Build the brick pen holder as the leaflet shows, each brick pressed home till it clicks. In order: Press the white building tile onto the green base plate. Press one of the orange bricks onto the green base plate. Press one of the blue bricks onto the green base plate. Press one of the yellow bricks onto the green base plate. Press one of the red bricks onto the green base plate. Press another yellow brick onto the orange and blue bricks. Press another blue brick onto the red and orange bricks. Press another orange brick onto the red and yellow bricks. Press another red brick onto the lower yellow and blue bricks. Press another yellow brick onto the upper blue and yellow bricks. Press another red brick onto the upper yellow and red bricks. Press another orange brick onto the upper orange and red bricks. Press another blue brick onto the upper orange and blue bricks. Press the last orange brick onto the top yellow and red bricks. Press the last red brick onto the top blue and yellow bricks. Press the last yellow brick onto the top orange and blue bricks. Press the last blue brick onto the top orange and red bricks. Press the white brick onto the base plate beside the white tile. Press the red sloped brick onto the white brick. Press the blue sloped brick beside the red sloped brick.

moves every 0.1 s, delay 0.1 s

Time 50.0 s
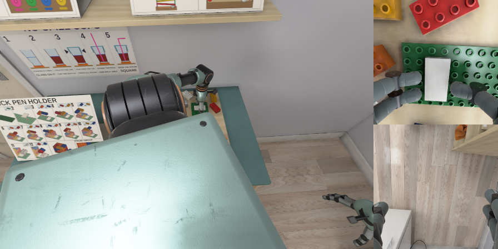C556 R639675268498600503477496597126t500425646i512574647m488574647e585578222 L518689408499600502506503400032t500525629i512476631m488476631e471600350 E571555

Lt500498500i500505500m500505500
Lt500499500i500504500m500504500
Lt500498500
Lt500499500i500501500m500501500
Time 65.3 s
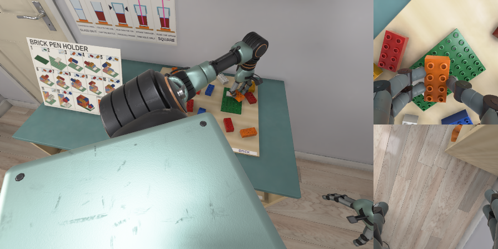C556 R639675268498600503477496597126t500425646i512574647m488574647e585578222 L560646393500600500418500443025t500522645i512480646m488480646e492600351 E571555

B504495519
hold
B500500501
B500500503
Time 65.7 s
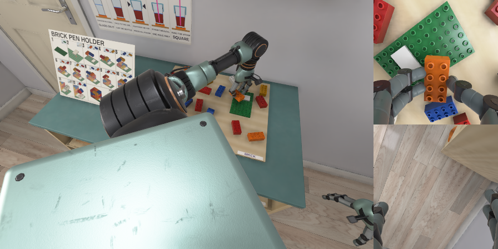C556 R639675268498600503477496597126t500425646i512574647m488574647e585578222 L560646393500600500418500443025t500522645i512480646m488480646e492600352 E571555

B501499505
B501498506
B502497508
B502497510
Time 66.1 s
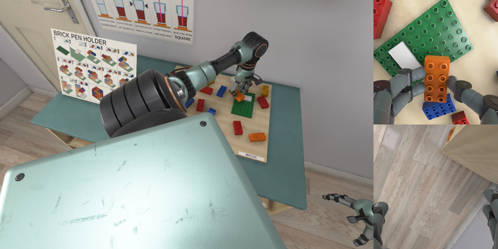C556 R639675268498600503477496597126t500425646i512574647m488574647e585578222 L560646393500600500418500443025t500522645i512480646m488480646e493600351 E571555

B503497512
B503496513
B503496514
B503496515
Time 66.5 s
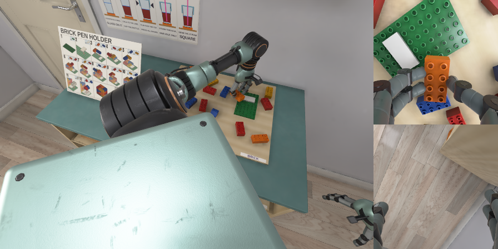C556 R639675268498600503477496597126t500425646i512574647m488574647e585578222 L560646393500600500418500443025t500522645i512480646m488480646e493600351 E571555

B503496516
B504495516
B504495517
B504495518
